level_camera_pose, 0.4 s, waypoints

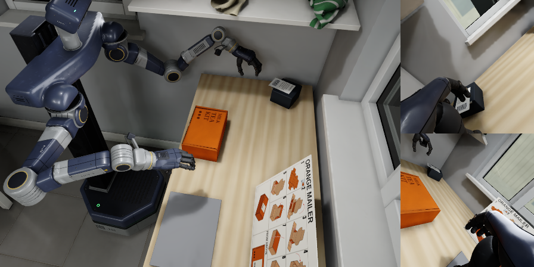R -87 895 602, 33 94 11, 89 -34 30, 72, tips 15 3 125, 21 90 126, 4 90 125, -13 91 122, -27 93 108. L 229 911 1157, 30 94 -15, -86 33 40, 63, tips 15 -6 125, 24 -84 126, 6 -84 125, -10 -40 66, -21 -39 59. Base. Camera 1872, -1 76 65, 100 1 0
R478724401533594511589466530072t500500500i500500500m500500500r500500500l500500500 L557728539530594485414533540063t500500500i500500500m500500500r500500500l500500500 B500500500

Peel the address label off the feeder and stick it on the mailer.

R478724401532594511589466529072i500499500r500499500 L568729545537592489412538528050t500494500i500508500m500507500
